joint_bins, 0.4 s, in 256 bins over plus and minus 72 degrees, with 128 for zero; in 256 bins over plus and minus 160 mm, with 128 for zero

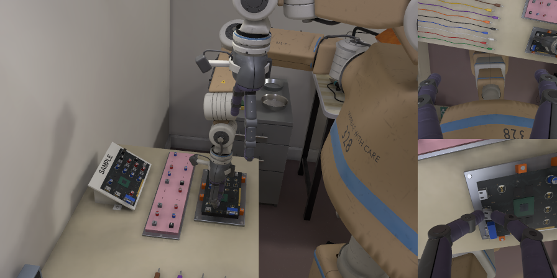R joints 93 33 -125 110 -57 -9 -82, 330 -262 63, 0 0 -100, -42 -91 0, 8, tips 0 -12 145, 0 12 146. L joints 158 -16 -133 74 -31 77 -72, 347 8 470, 0 0 -100, 0 -100 0, 126, tips 0 75 146, 0 -74 147. Torso joints 571. Base. Camera 493 626 848, -12 -83 -54, -99 11 6

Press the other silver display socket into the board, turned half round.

121 128 132 127 126 123 110 0 128 128 128 128 128 128 128 128 128 129 128 127 128 255 128 128 128 128 128 128 130 128 128 128
